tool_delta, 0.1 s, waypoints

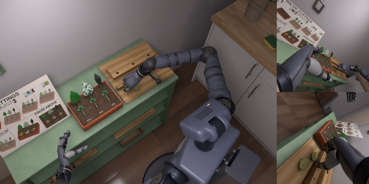R -29 1401 794, -28 92 27, -70 0 -72, 37, tips 15 11 124, 14 82 125, 6 44 74, -10 40 66, -21 39 59. L -265 1226 404, 61 19 77, 79 -6 -61, 96, tips 15 12 123, 21 -106 124, 4 -106 125, -13 -107 122, -28 -104 102. Base. Camera 1480, 2 88 47, 100 -2 0

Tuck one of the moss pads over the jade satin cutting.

R500500500500500501501t500500500m500500500r500500500l500500500 L500500500 B500500500
